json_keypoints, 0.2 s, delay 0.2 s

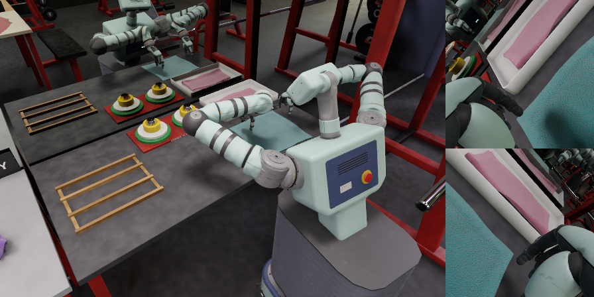R 535 -140 62, 7 1 -100, 99 8 7, 33, tips 13 8 105, 13 71 105, 5 37 62. L 520 84 64, 7 0 -100, -100 -7 -7, 33, tips 13 -8 105, 13 -71 105, 5 -36 62. Base. Camera -420 720 840, 68 -37 -63, -49 -87 -1
{"right": {"points": [526.4, -141.0, 181.9, 508.6, -141.9, 60.3, 561.5, -137.7, 64.1], "thumb": [12.8, 7.9, 104.6], "index": [12.7, 70.7, 105.3], "middle": [5.3, 36.6, 62.4]}, "left": {"points": [511.7, 83.4, 183.7, 493.0, 81.8, 62.2, 546.2, 85.4, 65.8], "thumb": [13.1, -7.6, 104.7], "index": [12.9, -70.9, 105.3], "middle": [5.4, -36.4, 62.5]}, "base": [0.0, 0.0, 0.000]}

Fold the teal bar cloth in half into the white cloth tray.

{"right": {"points": [488.9, -134.7, 181.5, 462.7, -136.6, 61.5, 515.8, -133.3, 61.6], "thumb": [12.9, 8.0, 104.6], "index": [12.3, 71.0, 105.6], "middle": [5.4, 36.2, 62.6]}, "left": {"points": [478.3, 89.2, 183.2, 451.3, 87.7, 63.3, 504.6, 90.9, 63.1], "thumb": [13.2, -7.7, 104.7], "index": [12.8, -71.3, 105.5], "middle": [5.4, -36.8, 61.8]}, "base": [0.0, 0.1, 0.000]}
